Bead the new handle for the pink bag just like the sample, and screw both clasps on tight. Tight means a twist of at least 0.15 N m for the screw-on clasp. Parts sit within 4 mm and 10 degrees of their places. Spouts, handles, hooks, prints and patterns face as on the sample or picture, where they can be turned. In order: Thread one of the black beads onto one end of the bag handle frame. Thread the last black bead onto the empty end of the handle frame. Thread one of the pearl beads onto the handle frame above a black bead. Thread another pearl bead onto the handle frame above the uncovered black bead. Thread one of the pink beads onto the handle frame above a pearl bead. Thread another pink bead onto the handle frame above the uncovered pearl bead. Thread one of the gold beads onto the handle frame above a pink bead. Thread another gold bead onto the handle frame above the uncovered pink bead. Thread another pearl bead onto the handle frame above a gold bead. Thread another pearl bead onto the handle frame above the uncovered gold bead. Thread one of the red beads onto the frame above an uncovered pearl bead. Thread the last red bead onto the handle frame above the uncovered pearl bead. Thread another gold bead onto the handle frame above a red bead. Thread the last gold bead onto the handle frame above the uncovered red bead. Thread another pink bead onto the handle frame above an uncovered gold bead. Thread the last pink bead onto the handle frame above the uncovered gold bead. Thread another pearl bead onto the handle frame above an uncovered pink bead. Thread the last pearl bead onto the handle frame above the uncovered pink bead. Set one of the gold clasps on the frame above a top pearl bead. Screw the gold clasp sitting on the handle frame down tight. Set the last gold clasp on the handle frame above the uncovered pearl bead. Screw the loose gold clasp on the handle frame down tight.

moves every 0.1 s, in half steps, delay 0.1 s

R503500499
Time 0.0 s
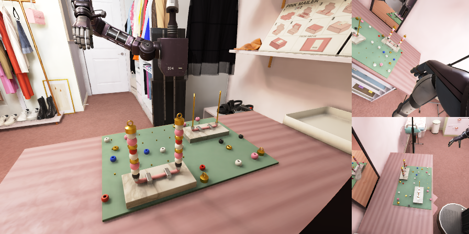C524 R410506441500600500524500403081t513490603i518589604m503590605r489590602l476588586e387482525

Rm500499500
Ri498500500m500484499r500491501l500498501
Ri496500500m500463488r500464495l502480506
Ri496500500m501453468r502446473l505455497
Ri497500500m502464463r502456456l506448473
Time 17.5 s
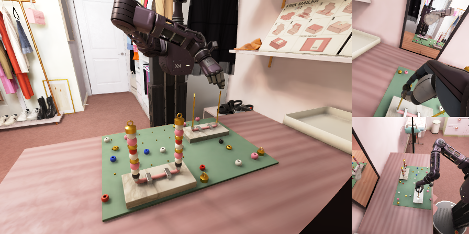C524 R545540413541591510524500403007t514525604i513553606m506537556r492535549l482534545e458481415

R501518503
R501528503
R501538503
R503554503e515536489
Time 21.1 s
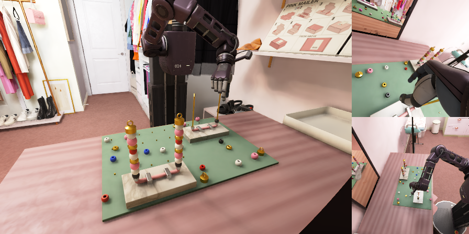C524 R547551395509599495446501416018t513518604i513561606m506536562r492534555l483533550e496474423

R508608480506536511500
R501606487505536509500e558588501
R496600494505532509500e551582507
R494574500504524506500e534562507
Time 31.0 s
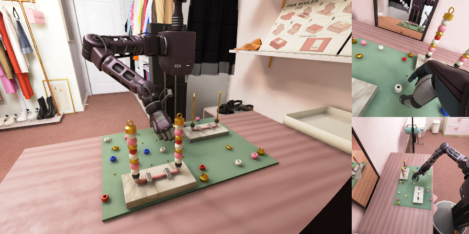C524 R501581380541591510524499403020t513517604i513562606m505537562r492533555l482533550e424508423

R525522501
R525530501
R519530501
R512524503
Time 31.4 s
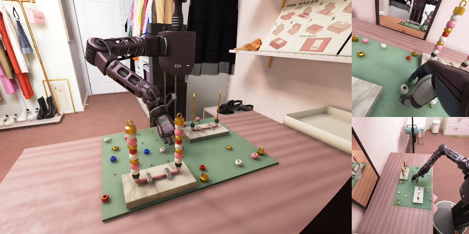C524 R505586380541591510524500403020t513517604i513562606m505537562r492533555l482533550e428512421

R506512502500500500500
hold
hold
Rt500504501i500494500
hold
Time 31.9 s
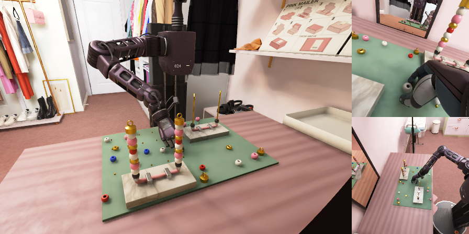C524 R506588380541591510524500403020t513517604i513562606m505537562r492533555l482533550e429513421

Rt500504500i500494500
Rt500506500i500494500
Rt500506500i500494500
Rt500505500i500494500
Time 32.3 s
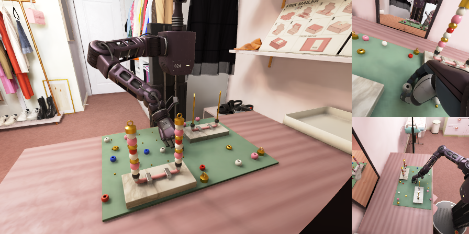C524 R506588380541591510524500403010t513523605i513554606m505537562r492533555l482533550e429513421

Rt500502499i500496499
Rt500506498i501492498m500500499r500501499l500500499
Rt501510497i502490496m500500497r500500497l500500498
R502498501
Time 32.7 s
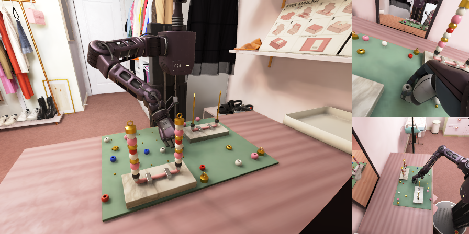C524 R506588380541591510524500403009t513523605i513552606m505537561r492534554l482533549e429513421

R502492501t501511497i502490497m500500497l501500498
R504478501m500500497r500500498l501500498
R509462506r500500498
R523440511i501490497m500500497r500500498l500500498
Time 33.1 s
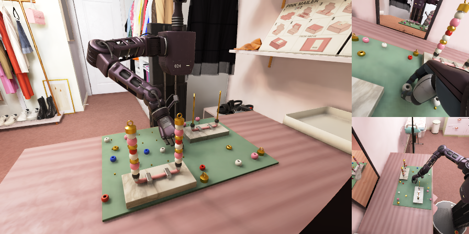C524 R506584380541591510524500403008t513524604i514552606m505537557r492533551l483533546e429511421

R539420515
R557408520m500500498r500500498l500500498
R566408524m500500498r500500498e534448483
R571408526
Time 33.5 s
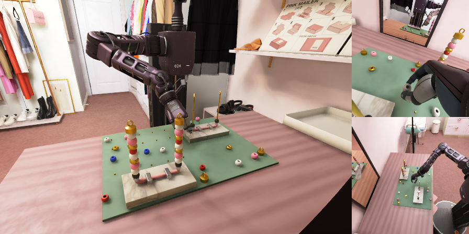C524 R516567383541591510524500403008t513524604i514552606m506537555r492533549l482533544e432502419

R572408530
R567412543m500501499r499501499l500501499
R561418558e540450492
R558428572e543450493
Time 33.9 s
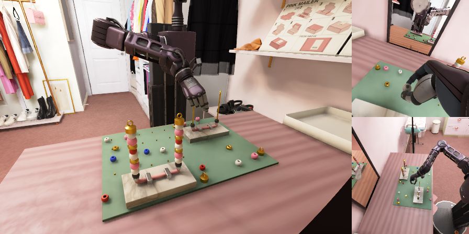C524 R529550392541591510524500403008t513524604i513552606m506538553r492534548l482534543e440492416

R556436582
R557452585
R557468580r500501499l500501499
R549486562
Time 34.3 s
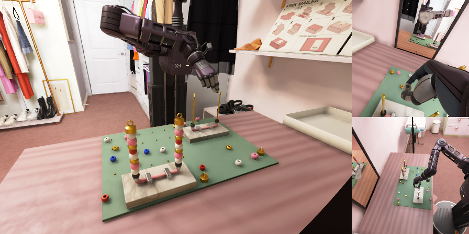C524 R540540408541591510524500403008t513524604i513552606m506538553r491534548l482534543e452485414

R536498544e547488495
R519504523
hold
Rr500501500
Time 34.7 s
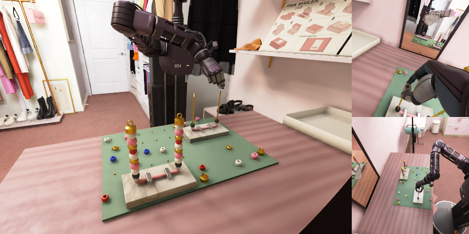C524 R545540413541591510524500403008t513524604i513552606m506538553r492535547l482535543e458483414

hold
hold
R503510503
R504522501
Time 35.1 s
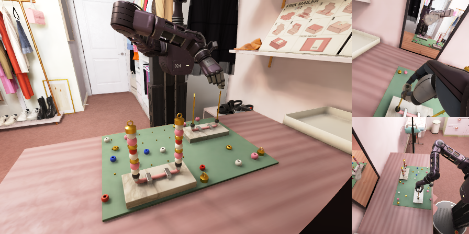C524 R545540413541591510524500403008t513524604i513552606m506538553r492536547l482535542e458484414

R502534501
R502544501
R501570503e509542488
R501594503
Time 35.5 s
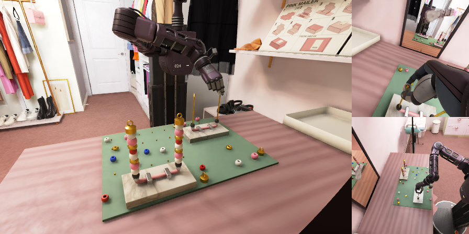C524 R545550413541591510524500403008t513524604i513552606m506538553r492536547l482535542e460490412

R501606503
R501602503e514572491
R499582502
R501556503
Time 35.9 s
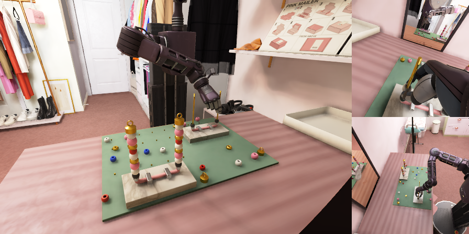C524 R545570413541591510524500403008t513524604i513552606m506538553r492536547l482535542e463504410

R501528503
hold
hold
hold
R499500502t501505499i500495499
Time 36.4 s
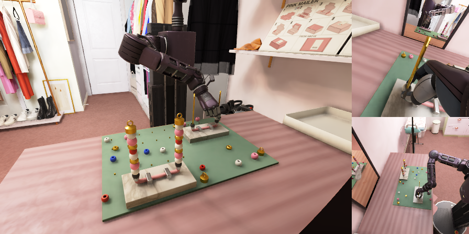C524 R545573413541591510524500403008t513524604i513552606m506538553r492536547l482535542e463507410

R499502502t500501500i500499500
R499502502t500498500i500502500
R497500501t500496500i500504500
R491492496t500491499i500510499m500500502r500500501l500499501
